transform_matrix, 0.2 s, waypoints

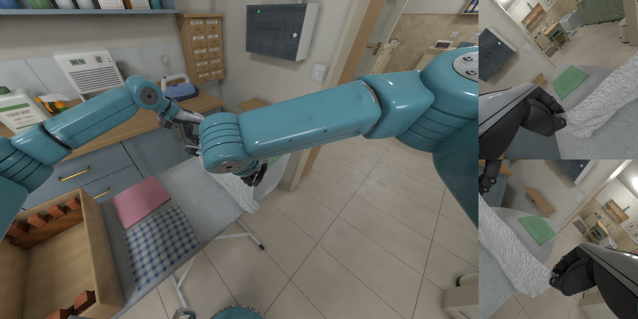R 414 3 1061, 0 0 -100, 84 -54 0, 0, tips 16 44 123, 22 54 125, 4 52 124. L 580 198 1056, 0 0 -100, -76 65 0, 0, tips 14 -43 123, 22 -53 125, 4 -51 123. Base. Head 6 43. Camera 141 8 1396, 73 7 -68, 10 -99 0
right matrix: 0.538 0.843 -0.003 0.414 0.843 -0.538 -0.004 0.003 -0.005 -0.001 -1.000 1.061; gripper: 0.000; thumb: 0.016 0.044 0.123; index: 0.022 0.054 0.125; middle: 0.004 0.052 0.124
left matrix: -0.648 -0.762 -0.001 0.580 -0.762 0.648 -0.004 0.198 0.004 -0.002 -1.000 1.056; gripper: 0.000; thumb: 0.014 -0.043 0.123; index: 0.022 -0.053 0.125; middle: 0.004 -0.051 0.123
base: 0.000 0.000 0.000
head: 0.101 0.752

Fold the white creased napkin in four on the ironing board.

right matrix: 0.539 0.843 -0.004 0.397 0.843 -0.539 -0.003 0.017 -0.005 -0.002 -1.000 1.042; thumb: 0.017 0.056 0.117; index: 0.020 0.042 0.120; middle: 0.005 0.048 0.122
left matrix: -0.649 -0.761 -0.003 0.565 -0.761 0.649 -0.004 0.213 0.005 0.000 -1.000 1.038; thumb: 0.017 -0.058 0.116; index: 0.020 -0.042 0.120; middle: 0.004 -0.049 0.122
